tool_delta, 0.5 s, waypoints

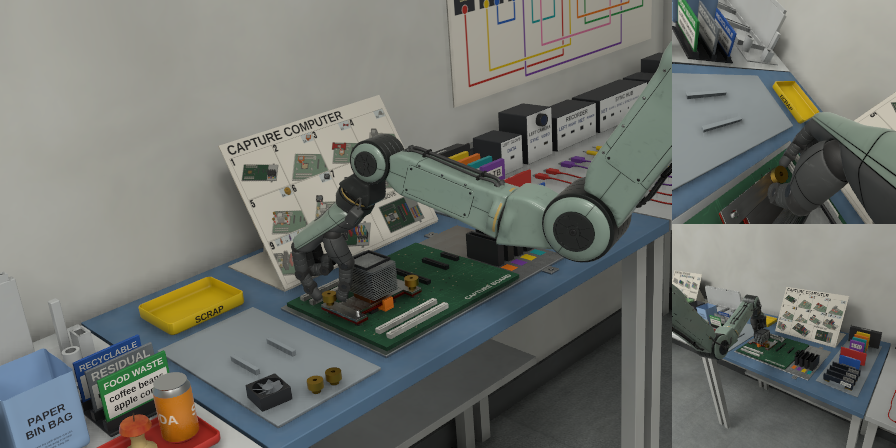R -86 641 1355, 6 100 0, -91 5 40, 16, tips 20 32 149, 20 79 150, 8 54 84, -14 49 76. Base. Camera 1493, -4 36 93, 99 11 0

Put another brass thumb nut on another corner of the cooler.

R519489486500501501504t499498500i499504500m500500504r500499504 B500500500
